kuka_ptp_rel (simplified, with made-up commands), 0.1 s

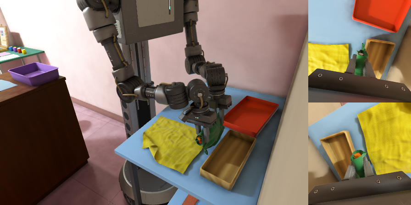R joints 13 -6 -14 90 -35 -95 -49, 496 -92 104, 17 3 -98, -97 -14 -18, 21. L joints 12 -3 -28 93 -22 -98 -32, 464 59 104, 17 3 -99, 98 13 17, 20. Torso joints 919. Base. Camera 860 -604 623, -69 53 -49, 63 77 -7

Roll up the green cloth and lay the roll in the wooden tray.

R: PTP_REL {A1 2.07, A2 0.23, A3 0.25, A4 -2.88, A5 0.27, A6 1.15, A7 -0.40}
R: GRIP(10.8)
L: PTP_REL {A1 2.02, A2 -0.69, A3 0.27, A4 -2.86, A5 0.14, A6 0.83, A7 -0.27}
L: GRIP(10.5)
